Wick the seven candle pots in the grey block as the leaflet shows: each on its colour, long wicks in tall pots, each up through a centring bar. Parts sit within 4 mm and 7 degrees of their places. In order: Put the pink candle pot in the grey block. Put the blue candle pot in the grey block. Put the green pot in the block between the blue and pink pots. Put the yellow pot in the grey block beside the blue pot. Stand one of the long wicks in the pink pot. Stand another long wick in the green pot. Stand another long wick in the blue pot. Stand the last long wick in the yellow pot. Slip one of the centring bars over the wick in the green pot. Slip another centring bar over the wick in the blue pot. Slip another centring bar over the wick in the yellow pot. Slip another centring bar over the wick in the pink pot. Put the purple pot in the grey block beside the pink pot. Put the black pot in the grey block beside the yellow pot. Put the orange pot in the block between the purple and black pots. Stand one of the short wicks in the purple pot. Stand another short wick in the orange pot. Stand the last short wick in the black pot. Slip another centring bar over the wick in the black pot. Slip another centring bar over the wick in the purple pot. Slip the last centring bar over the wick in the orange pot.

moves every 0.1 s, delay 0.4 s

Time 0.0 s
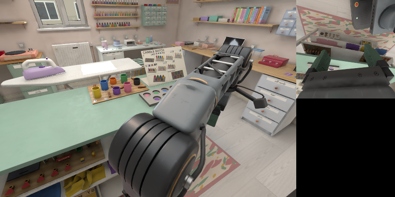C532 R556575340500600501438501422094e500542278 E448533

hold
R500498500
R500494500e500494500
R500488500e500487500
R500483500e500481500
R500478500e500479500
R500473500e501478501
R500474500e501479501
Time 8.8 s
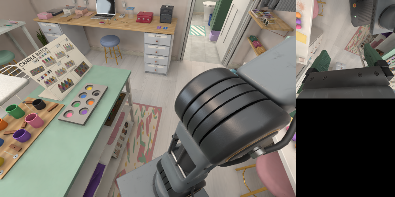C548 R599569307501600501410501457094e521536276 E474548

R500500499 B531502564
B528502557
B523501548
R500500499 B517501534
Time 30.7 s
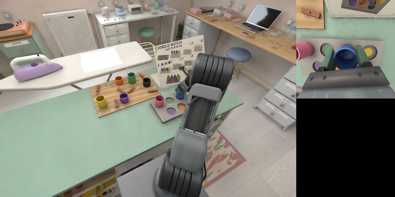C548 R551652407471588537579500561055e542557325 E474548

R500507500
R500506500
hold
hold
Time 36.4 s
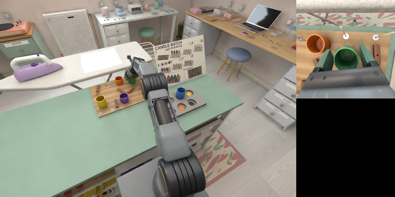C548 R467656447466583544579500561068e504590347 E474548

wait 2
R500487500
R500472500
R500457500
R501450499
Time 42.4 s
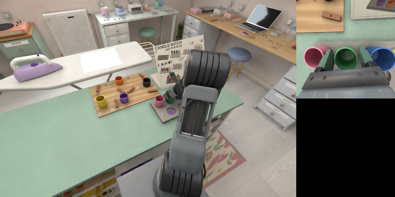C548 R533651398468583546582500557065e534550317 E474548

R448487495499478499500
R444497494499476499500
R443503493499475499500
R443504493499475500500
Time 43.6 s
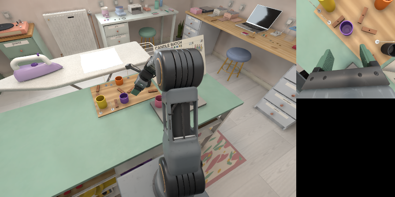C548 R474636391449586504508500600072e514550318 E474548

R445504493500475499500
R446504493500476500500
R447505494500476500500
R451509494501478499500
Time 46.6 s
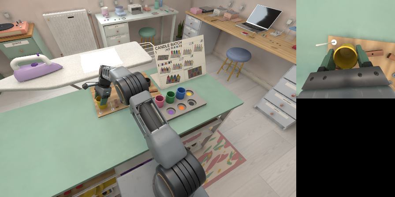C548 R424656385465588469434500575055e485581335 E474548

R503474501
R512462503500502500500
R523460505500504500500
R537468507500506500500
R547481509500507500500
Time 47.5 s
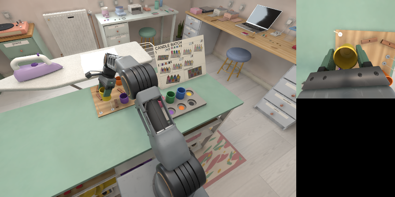C548 R439638388462588473440499580055e495567331 E474548

R553498510500508499500
R553497511500508499500
R553497511500509500500
R554497511500509500500
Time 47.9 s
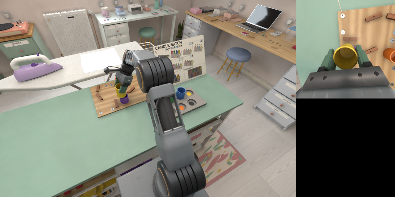C548 R462636392459588477451500587055e506561329 E474548

R554497511500508500500
R553498510500508499500
R553498510500508499500
R553497511500508500500
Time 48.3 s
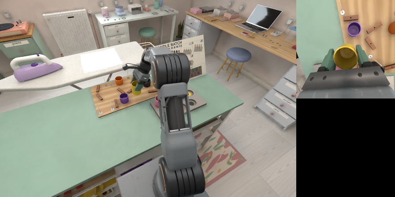C548 R488634398456588483464499593055e517558329 E474548

R554497511500509500500
R554498511500509500500
R553497511500508500500
R553498511500508500500
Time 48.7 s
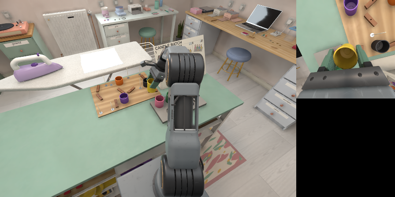C548 R511633402454588489476500597055e526558329 E474548

R553498511500509499500
R553498511500509499500
R553498511500508500500
R553499511500508500500
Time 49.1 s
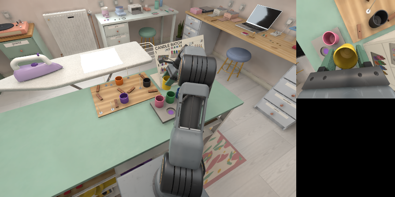C548 R532632406453588494486500599055e537562331 E474548

R550506510500508500500
R544516509500507500500
R529530506500505500500
R514539503
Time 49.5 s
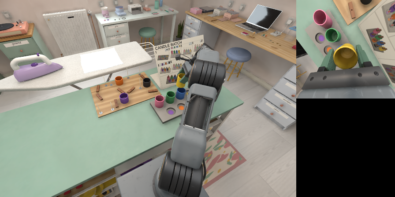C548 R555632411453588499499500600055e547570334 E474548

R504536501
R500528500
R499515500
R500505500
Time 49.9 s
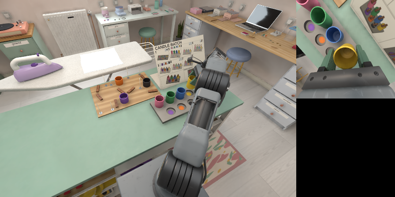C548 R568643413453588503506500600055e555581338 E474548

hold
hold
hold
hold
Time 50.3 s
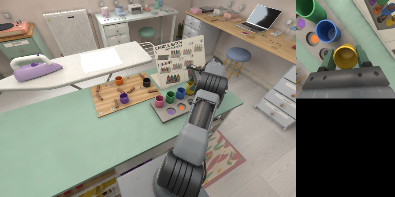C548 R569651413453588503506500600055e556584339 E474548

hold
R500502499
R500504498
R500505499500501500500
R500505500
R500506500
R500507500
R500507500
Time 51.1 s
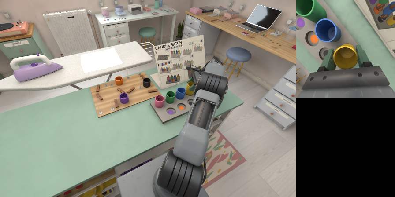C548 R569652413453588503506500600055e556584339 E474548

R500505500
R500503500
hold
hold
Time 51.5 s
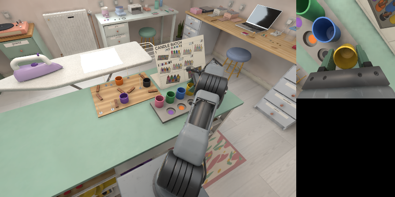C548 R569655413453588503507500600055e556585339 E474548

R500500500500500500510
hold
hold
hold
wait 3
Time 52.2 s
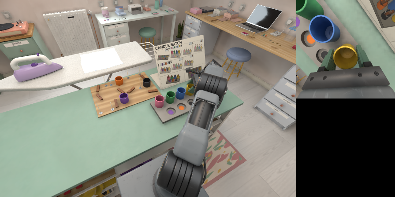C548 R569656413453588503507500600055e556586340 E474548

hold
R500489500
R500477500500500500463
R496463499
R489457497500501500500
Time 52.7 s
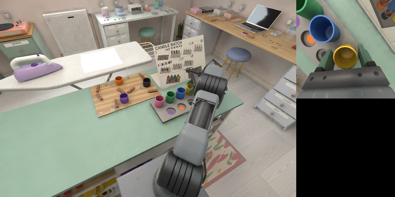C548 R569656413453588503507500600065e556586340 E474548

R475461493500502500500
R462471489500503500500
R453484487500504500500
R449494487500505500500
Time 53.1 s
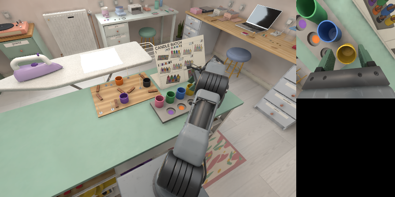C548 R567642412453588504508500600054e554578337 E474548

R449499486500505500500
R450499486500505500500
R450499486500505500500
R449499486500505500500
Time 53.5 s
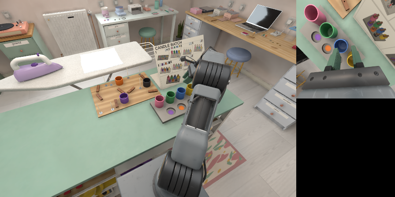C548 R551634408453588506513500599028e543562329 E474548

R448499486500505500500
R448499485500505500500
R449500486499505500500
R450499486500505500500
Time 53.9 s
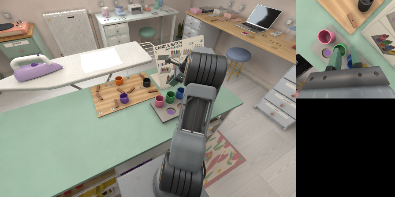C548 R529634402454588510521499598028e533553322 E474548

R449499486500505501500
R448499486500505501500
R449500486500505500500
R449500486500505500500
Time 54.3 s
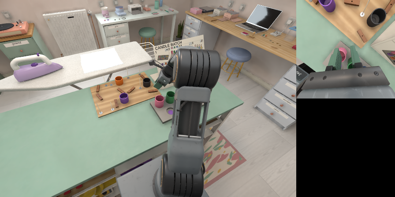C548 R506634396455589513528500596028e524548316 E474548

R449499486500505500500
R449499487500505500500
R449500486500505500500
R449500486500505500500
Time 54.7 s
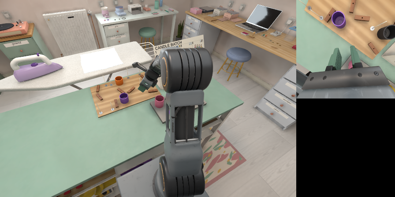C548 R484634390456588517535500594028e516545311 E474548

R449499486500505501500
R449499486501505501500
R449499486501505500500
R450500486500505500500
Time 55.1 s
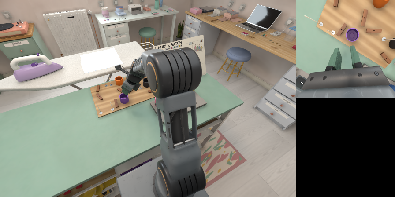C548 R462634384458589520543500590028e509545308 E474548

R450502487500505501500
R454506488500504501500
R469513491500503500500
R485518496
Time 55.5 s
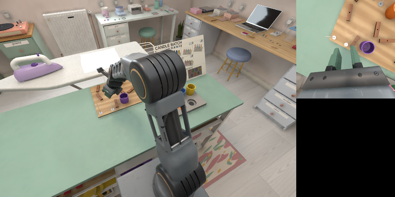C548 R440633378460588524549499587028e500547307 E474548

R496513499
hold
hold
hold
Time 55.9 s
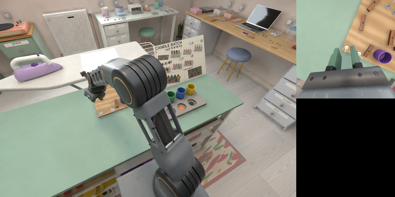C548 R423637374461588526554499584028e492551308 E474548

hold
R500509500
R500518500
R500521500
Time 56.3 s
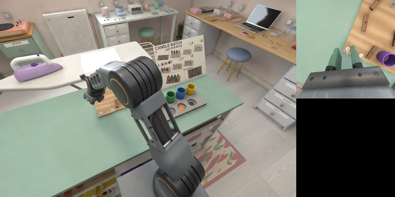C548 R423640374461588526554500584028e492551309 E474548

R500518500
R500511500
hold
hold
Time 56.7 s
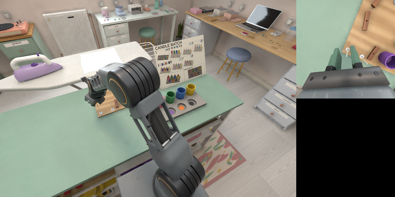C548 R423646374461588526554500584028e490553311 E474548

hold
hold
R500500500500500500472
hold
hold
